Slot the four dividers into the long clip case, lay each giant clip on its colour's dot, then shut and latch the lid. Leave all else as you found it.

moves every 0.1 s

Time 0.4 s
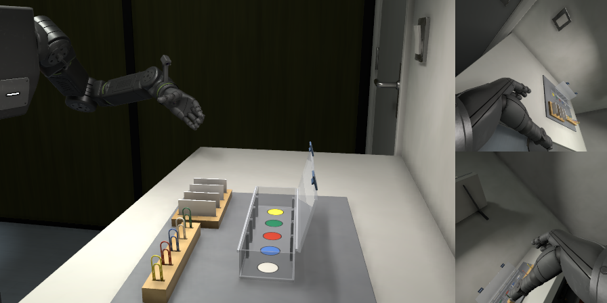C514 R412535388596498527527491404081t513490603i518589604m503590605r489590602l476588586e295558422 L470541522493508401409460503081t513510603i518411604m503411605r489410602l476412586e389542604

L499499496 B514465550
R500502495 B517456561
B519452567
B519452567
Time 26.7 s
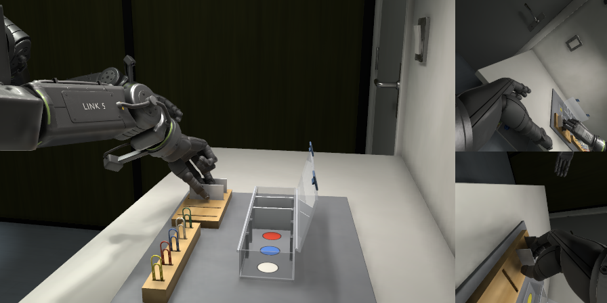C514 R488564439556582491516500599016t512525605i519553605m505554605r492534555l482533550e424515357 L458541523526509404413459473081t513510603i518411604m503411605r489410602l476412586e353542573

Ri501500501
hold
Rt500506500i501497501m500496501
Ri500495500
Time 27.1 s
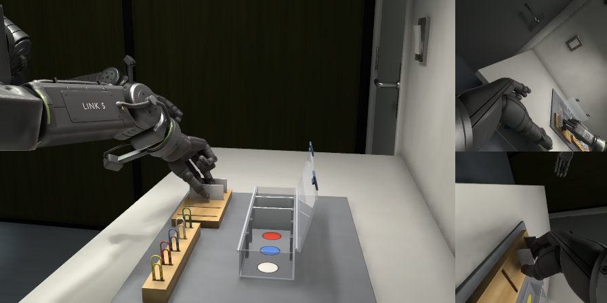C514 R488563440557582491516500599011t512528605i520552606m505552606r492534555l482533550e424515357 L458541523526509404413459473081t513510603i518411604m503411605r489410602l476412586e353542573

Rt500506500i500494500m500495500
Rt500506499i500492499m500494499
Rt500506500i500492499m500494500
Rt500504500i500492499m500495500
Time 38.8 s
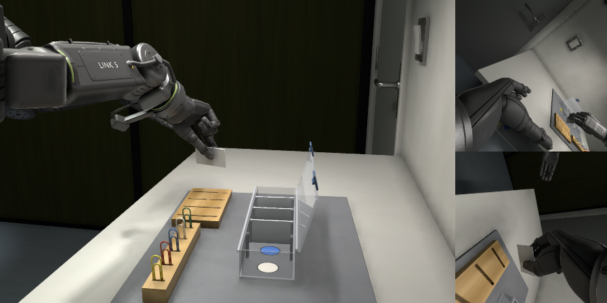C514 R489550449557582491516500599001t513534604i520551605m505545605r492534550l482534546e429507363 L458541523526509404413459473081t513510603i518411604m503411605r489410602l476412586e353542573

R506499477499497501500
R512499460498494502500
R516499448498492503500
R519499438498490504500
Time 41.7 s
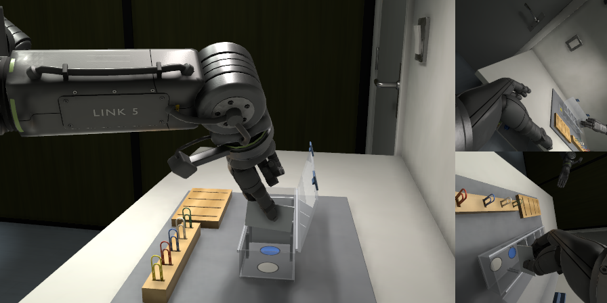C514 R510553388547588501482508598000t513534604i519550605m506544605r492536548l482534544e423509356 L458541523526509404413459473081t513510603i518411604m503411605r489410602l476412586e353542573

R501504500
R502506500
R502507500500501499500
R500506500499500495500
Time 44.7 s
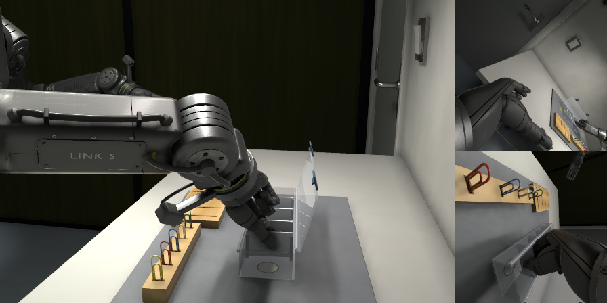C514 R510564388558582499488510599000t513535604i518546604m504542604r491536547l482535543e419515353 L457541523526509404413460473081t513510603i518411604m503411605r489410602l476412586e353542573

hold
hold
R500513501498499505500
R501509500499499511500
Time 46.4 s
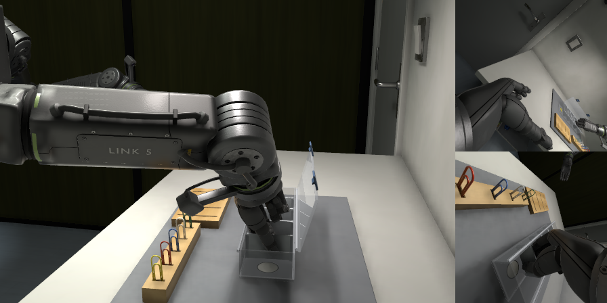C514 R511566388539592501486505599001t513531605i519547604m505543603r491536547l482535543e427515361 L458541523526509404413459473081t513510603i518411604m503411605r489410602l476412586e353542573

R498493500t500499499i500503500m500503500
R498486500t500493500i500508501m500507501r500500502l500499503
R498478501t500492500i501507501m500508501r500499503
R500469506500502499500t500495500i501504501m500506501r500498506l501499505e501484496
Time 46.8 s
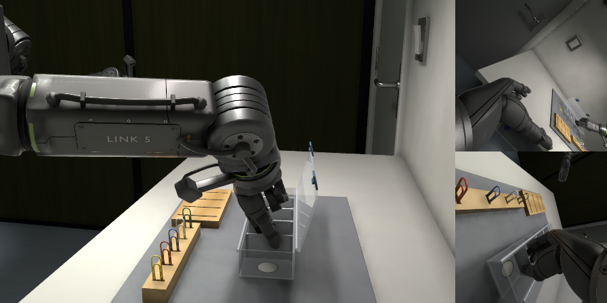C514 R511561389540592501486506599015t513525604i520555605m505551604r491535550l481534545e426513360 L458541523526509404413459473081t513510603i518411604m503411605r489410602l476412586e353542573

R502465515501504498500t500499500i500499500m500504501e501481496
R505472531501508497500i500498500r500500503l500500502
R508482546502512495500r500500502l500500501
R510491557503514494500m501500500r500500502l500500501
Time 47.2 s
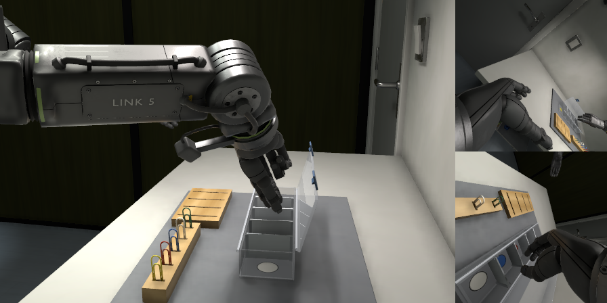C514 R513553399543590497495505600016t513525604i520553605m505554605r492534554l482534549e426508359 L458541523526509404413459473081t513510603i518411604m503411605r489410602l476412586e353542573

R512495561503515494500
R511497561504515494500e512494516
R510499557503514494500
R507506543503510495500
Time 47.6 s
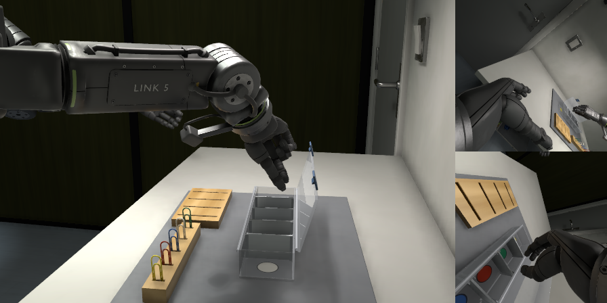C514 R517552418547588493512502599016t513525604i520553605m506553605r492534555l482534549e430506363 L458541523526509404413459473081t513510603i518411604m503411605r489410602l476412586e353542573

R504512527502507496500
R501512513
R500508505l500499501
hold
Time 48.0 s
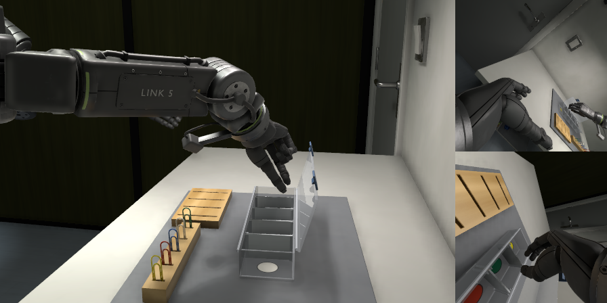C514 R518555423549587492516500599016t513525604i520553605m506553605r492534555l482533550e431507366 L458541523526509404413459473081t513510603i518411604m503411605r489410602l476412586e353542573

hold
Rl501500500
hold
R499500499t500505500i500496500m500495500
R498502499500499500500
R498504500i500496500m500495500
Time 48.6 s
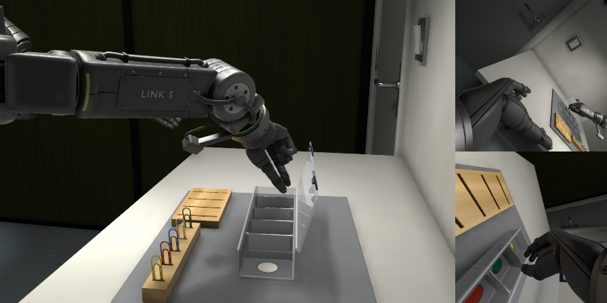C514 R518556423549587492516500599009t513528604i520550605m506550605r492534555l482533550e431507366 L458541523526509404413459473081t513510603i518411604m503411605r489410602l476412586e353542573

R498506500t500504500i500496500m500495500
R499508500t500504500i500496500m500495500
R499510499t500504500i500495500m500495500
R499512499t500504500i500495500
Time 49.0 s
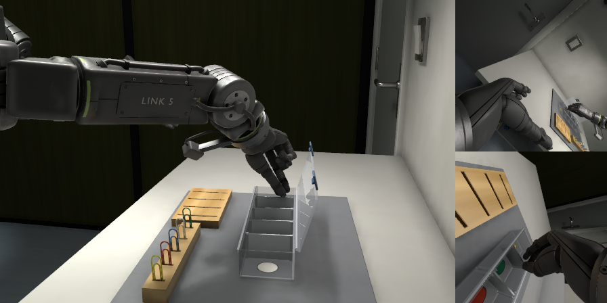C514 R518558423549587492516500599000t513533604i520546605m506544605r492534555l482533550e431509367 L458541523526509404413459473081t513510603i518411604m503411605r489410602l476412586e353542573

R499514499t500503500m500499500
R499512499t501507497i499497498m499497498
Rt502509497i498496498m499497498r500500498l500500499
R499509498t503510496m499497498l500500498
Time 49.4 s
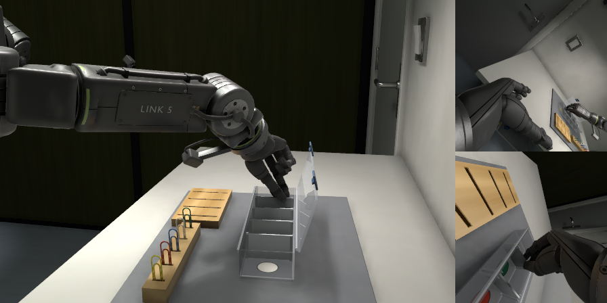C514 R518560423550586492516500599000t511534604i520544605m505542604r492534555l482533550e431511367 L458541523526509404413460473081t513510603i518411604m503411605r489410602l476412586e353542573

R499508498t503511496m500496499r500500498
Rt504512495i499496498m500496499r500500498l500500498
Rt504513495i499495498
Rt504514494i499494497m500495498r500501498l500501499
R499512499t504516494m500494498l500501499
R499516499
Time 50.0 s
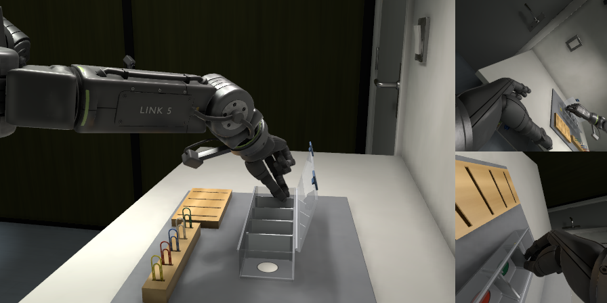C514 R518560423550586492516500599000t511534604i519544605m505542604r492535551l482534547e431511367 L458541523526509404413459473081t513510603i518411604m503411605r489410602l476412586e353542574

R499516499t504517493i498493497m499493497r500500499
hold
Rt504519492m500493497l500500499
Rt505521491i499493497m500492497
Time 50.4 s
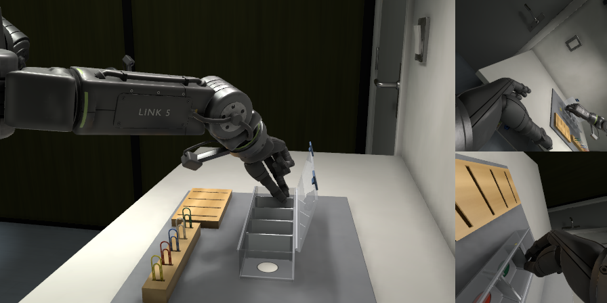C514 R518561423551586492516500599000t510533604i518543604m505542603r492534551l482534546e431511367 L457541523526509404413460473081t513510603i518411604m503411605r489410602l476412586e353542574

hold
Rt506523490i499492497m499491496r500501499
R501511498t503512496i499496498m501495498
R501507498t501500500i499500500m501499499r500500501
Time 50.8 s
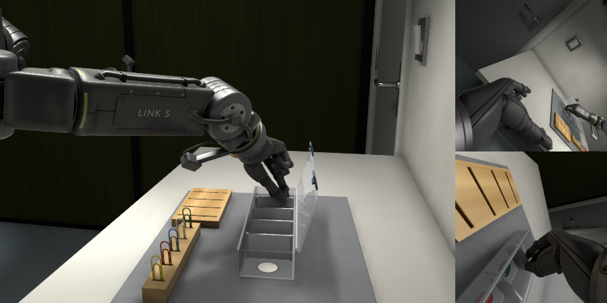C514 R518561423551586492516500599000t508533604i519543604m503542604r492535550l482534545e431512367 L457541523526509404413460473081t513510603i518411604m503411605r489410602l476412586e353542574

R501504498t501499500i500501500m501501500r500499501
R501500498t501499500i500502500m500502500
R500494498t501499500i500502500m500502500
R498491499t500498500i500503500m501502500
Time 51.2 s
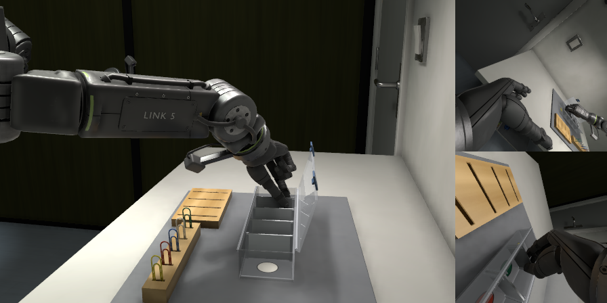C514 R519562423549587492515500599002t509531604i519545604m504545604r492534551l482534545e432511367 L458541523526509404413459473081t513510603i518411604m503411605r489410602l476412586e353542574

R497488499t501494500i500507501m501508501r500500502l500500501
R498481500t502495500i501507501r500499502l500499503e499488498
R495474500499500496500t503496500m500506501r500500503
R487468501498500490500r500500502l501499502
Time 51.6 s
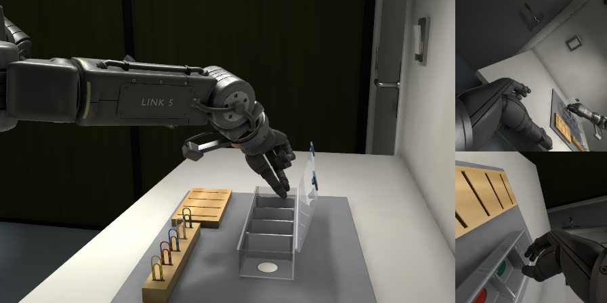C514 R518557423550586492516500599014t511525604i519552605m505552605r492534553l482533548e431508366 L458541523526509404413459473081t513510603i518411604m503411605r489410602l476412586e353542573

R479471502498500486500r500500502l501500501
R475477503498500484500i500501500l501500501
R478485503499500486500r500500501l500500501
Rl500500501
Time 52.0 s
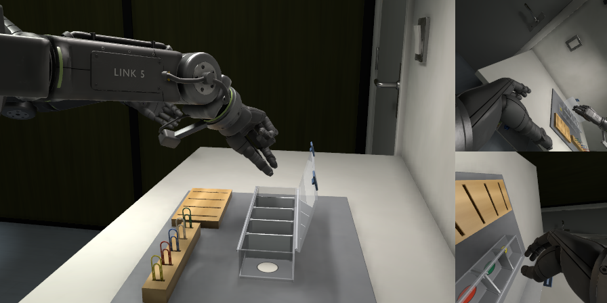C514 R512548424563577489516501599016t512525604i519553605m505553605r492534555l482533549e426502358 L458541523526509404413459473081t513510603i518411604m503411605r489410602l476412586e353542573

hold
hold
hold
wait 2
Rt500496501i500505501m500498498
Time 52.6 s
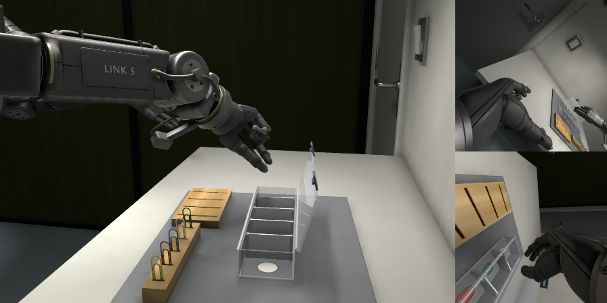C514 R511548424566575489516500599016t512525604i519554605m505553605r492534555l482533550e425502357 L458541523526509404413459473081t513510603i518411604m503411605r489410602l476412586e353542573

Rt500486502i499517502m499488488
Rt500474501i496527500m499485474
Rt500471498i496528497m500488466
Rt501478497i495519497m501495475
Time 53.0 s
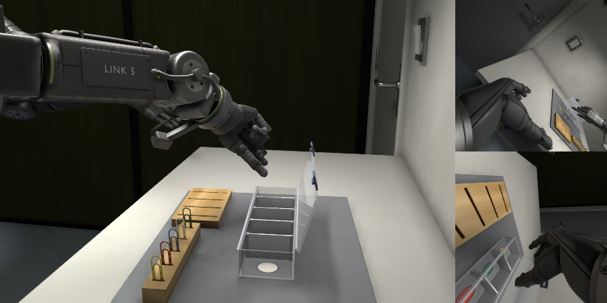C514 R511548424566575489516500599045t512501606i516580606m504537578r492534555l482533550e425502357 L458541523526509404413459473081t513510603i518411604m503411605r489410602l476412586e353542573

Rm501498487
Ri498503499m501499495
Rm500501496
R497499498500500499500t500502501i499492502m500501497
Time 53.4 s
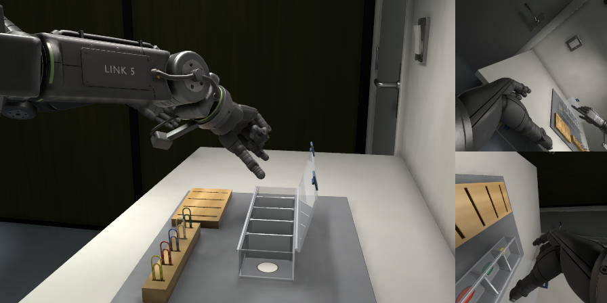C514 R511548424566575489516500599061t513489603i513589604m505536563r492534555l482533550e425502357 L458541523526509404413459473081t513510603i518411604m503411605r489410602l476412586e353542573

R492500490499500498500t500508501i500486501
R486500480499500497500t500512501i500484501
R477501466499500496500t500511501i500488500e473499471
R469501454499500495500i500488500e461499463
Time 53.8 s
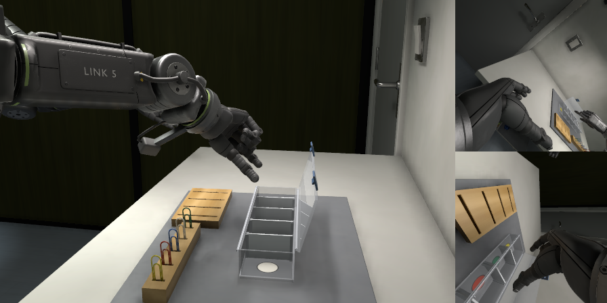C514 R506548417568572489516501599039t513502606i513570605m505537562r492534555l482533550e421502352 L458541523526509404413459473081t513510603i518411604m503411605r489410602l476412586e353542573

R463502445499500494500t500504499i500488500e451500459
R460502440499500493500t500504498i500488500e443501458
R458502437499500493500t500507499i500488500
R458502437499500493500t500510500i500495500
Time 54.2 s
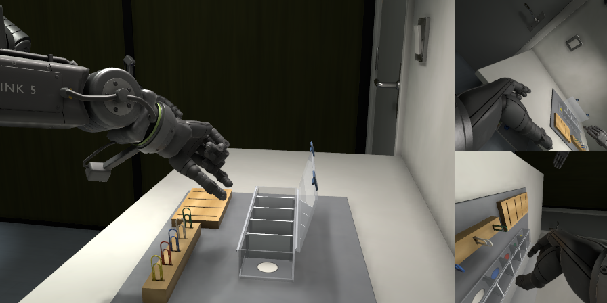C514 R494548398574566488516500599025t513509604i513555606m505536562r492534555l482533550e403502339 L458541523526509404413459473081t513510603i518411604m503411605r489410602l476412586e353542573

R458502437499500493500t500512500i500496500
R458503437499500493500t500511500i500498500
R460505440499500493500t500511500
R464508445499500493500t500504499i501494498
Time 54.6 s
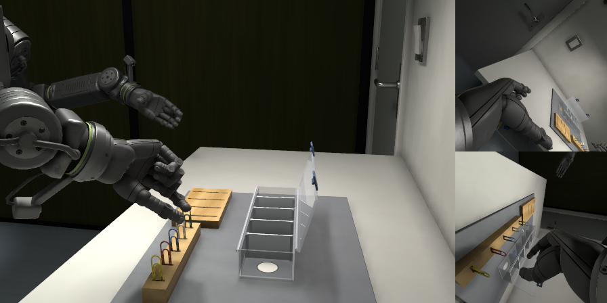C514 R481549379579560487516500599010t513522605i513553605m505536562r492534555l482533550e381504331 L458541523526509404413459473081t513510603i518411604m503411605r489410602l476412586e353542573

R473517459t501514496i502484494m500500498r500500498l500500499
R484524475t499503500i499501500m500500501r500500501l500500501
R493528488t500507499i500497500m500500499r499500500l501500500
R497527495t499496502i498509503m500500501r500500501l500500501
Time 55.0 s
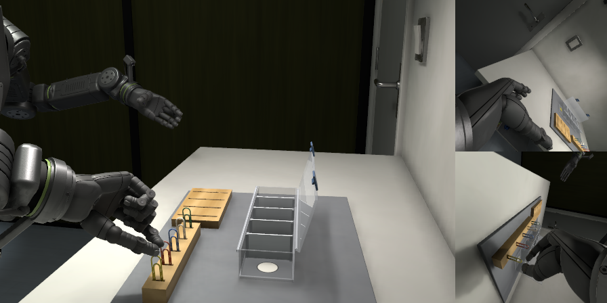C514 R476557370581558487516500599000t513529603i514546604m505537562r491534555l482533550e372505330 L458541523526509404413459473081t513510603i518411604m503411605r489410602l476412586e353542574

R498519498t500498501
hold
R499503500i500502500
hold
hold
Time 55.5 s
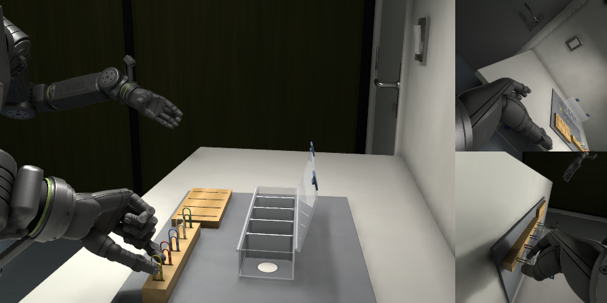C514 R475560370581558487516500599005t513526604i513552605m505537562r492534555l482533550e373506330 L458541523526509404413459473081t513510603i518411604m503411605r489410602l476412586e353542573

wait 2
Rt500503500i500499500
Rt500505500i500496500
Rt500505500
Rt500505500i500496500
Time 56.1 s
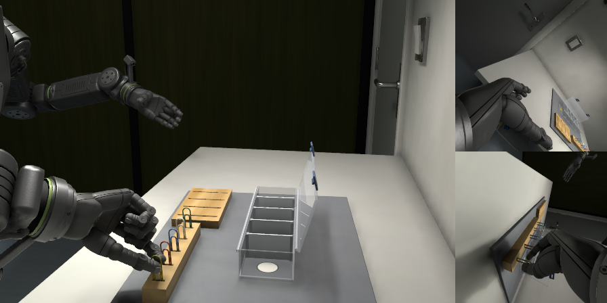C514 R476560370581558487516500599000t513530605i513549605m505537562r492534555l482533550e373506330 L458541523526509404413459473081t513510603i518411604m503411605r489410602l476412586e353542574

Rt500504500i501496500
Rt500505500i501496500
R499498500t500501500i501496500
R499492500t500501500i500496500
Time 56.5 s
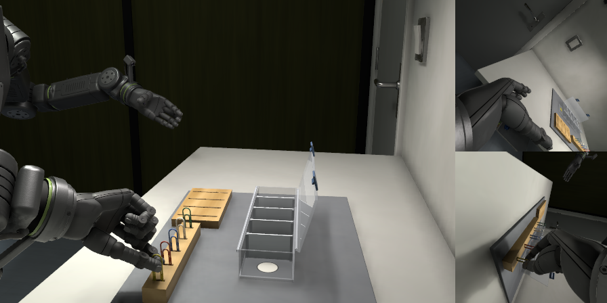C514 R476560370581558487516500599000t513533605i514545606m505537562r492534555l482533550e373506330 L458541523526509404413459473081t513510603i518411604m503411605r489410602l476412586e353542574

R499484501t500506498i500496498m500500499r500500499l500500499
R499476500i500497498m500500497r500500498l501500498
R499470502t501508498i501496499r500500497
R504463508500500502500i501495499m500500497l501500498
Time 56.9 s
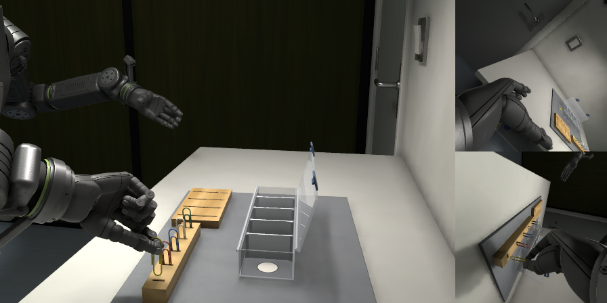C514 R476555370581558487516500599000t512534605i514545605m505537560r492534554l482533549e371505329 L458541523526509404413459473081t513510603i518411604m503411605r489410602l476412586e353542573

R512460518500501504500t501505499i501493498r500500498
R525469535500501509500i501494498m500500498r500501498l500501498e540490506 Le500500500
R537482552500501514500
R545492563501501517500
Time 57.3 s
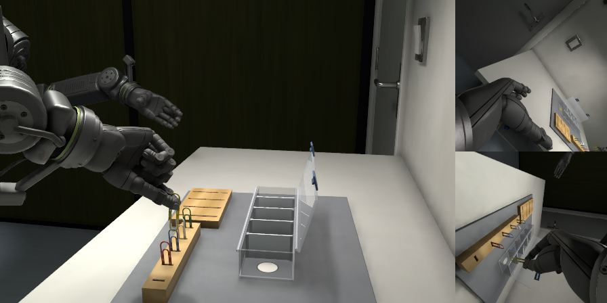C514 R482544379576564487516501599000t512534605i514545606m505537558r492534551l482534546e381502331 L458541523526509404413460473081t513510603i518411604m503411605r489410602l476412586e353542573

R549498568501502519500
R549499570501502519500e586484543
R549499571501501519500
R549499572501501519500
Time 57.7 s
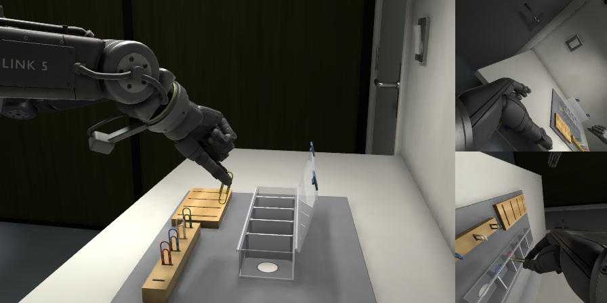C514 R498544401560579486517504598000t512535605i514545606m505537557r492535551l482534546e409498343 L458541523526509404413459473081t513510603i518411604m503411605r489410602l476412586e353542573

R548500571501501519500
R545501567501501518500
R539503559501501516500
R528508544501500511500
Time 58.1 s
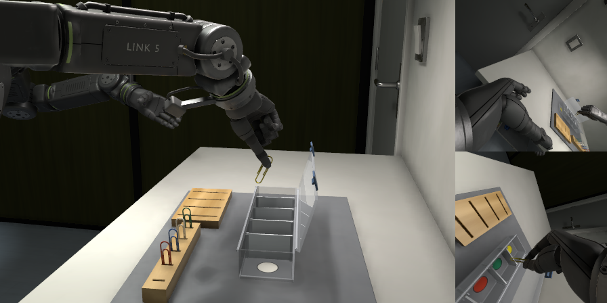C514 R513545422542590486517507598000t512535605i514545606m505537557r492535551l482534546e431497365 L458541523526509404413459473081t513510603i518411604m503411605r489410602l476412586e353542573

R517514529501500507500e523510542
R508513515e512508524
R503508506501500501500e506504512
hold
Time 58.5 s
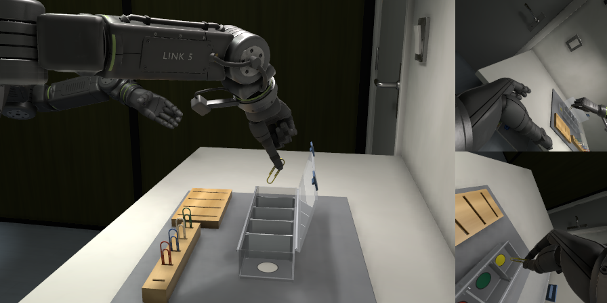C514 R518549430536592487516508598000t512535605i514545606m505537557r492535551l482534546e436500376 L458541523526509404413459473081t513510603i518411604m503411605r489410602l476412586e353542573

hold
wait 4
R499500498
hold
hold
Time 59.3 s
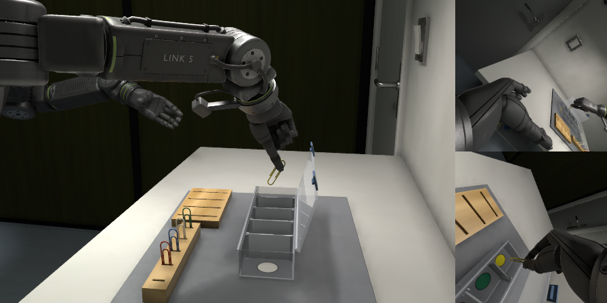C514 R518549430536592487516507598000t512535605i514545606m505537557r492535551l482534546e436500376 L458541523526509404413459473081t513510603i518411604m503411605r489410602l476412586e353542573

hold
R498510499
R498520499
R499529498
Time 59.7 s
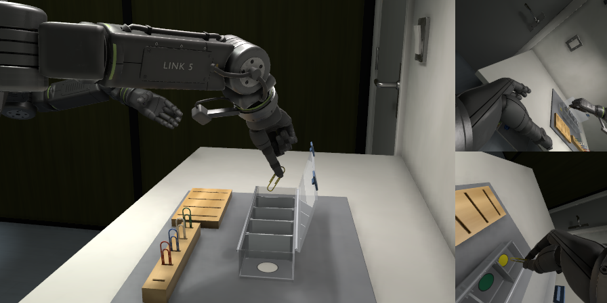C514 R518553429536592487516507598000t512535605i514545606m505537557r492535551l482534546e436501376 L458541523526509404413459473081t513510603i518411604m503411605r489410602l476412586e353542573

R500531498
R501528498
R502523499500501500500t502506498
R502519499
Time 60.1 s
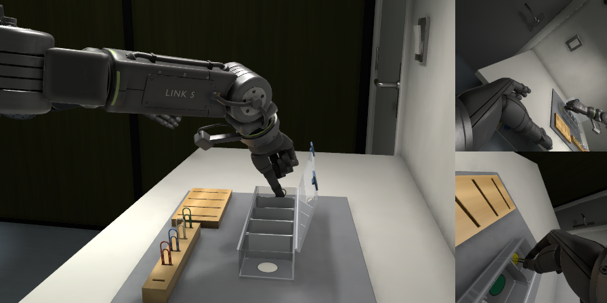C514 R519562429536592487517507598000t513535605i514545606m505537557r492535551l482534546e437507377 L458541523526509404413459473081t513510603i518411604m503411605r489410602l476412586e353542573

R502515499
R501510498
hold
hold
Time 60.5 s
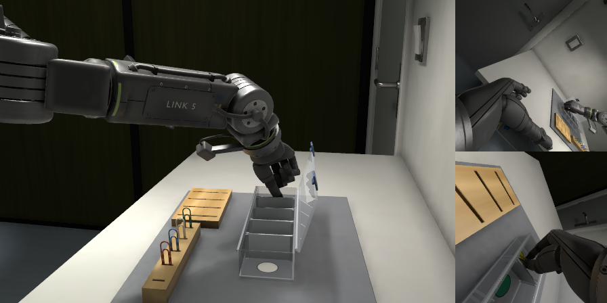C514 R519565429536592487517507598000t513535605i514545606m505537557r492535551l482534546e437509378 L458541523526509404413459473081t513510603i518411604m503411605r489410602l476412586e353542573

hold
hold
R500500500t501503499i500497499
R500498500t500501500i500501500
